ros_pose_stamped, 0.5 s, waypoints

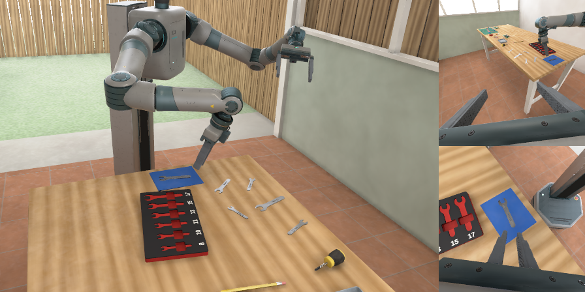R 433 -557 68, -39 2 -92, 5 100 1, 24. L 663 12 258, 13 -83 -54, -97 -22 10, 128. Camera 820 -1690 692, -25 87 -42, 96 29 4
right_pose: {position: {x: 0.4331, y: -0.5567, z: 0.0675}, orientation: {x: -0.024, y: -0.980, z: -0.008, w: 0.199}}
right_gripper: {position: 0.0245}
left_pose: {position: {x: 0.6625, y: 0.0116, z: 0.2579}, orientation: {x: 0.700, y: -0.527, z: 0.348, w: 0.334}}
left_gripper: {position: 0.1280}

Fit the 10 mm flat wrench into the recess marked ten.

right_pose: {position: {x: 0.5518, y: -0.5418, z: 0.0906}, orientation: {x: -0.491, y: -0.855, z: -0.081, w: 0.144}}
left_pose: {position: {x: 0.6628, y: 0.0116, z: 0.2581}, orientation: {x: 0.700, y: -0.527, z: 0.348, w: 0.334}}
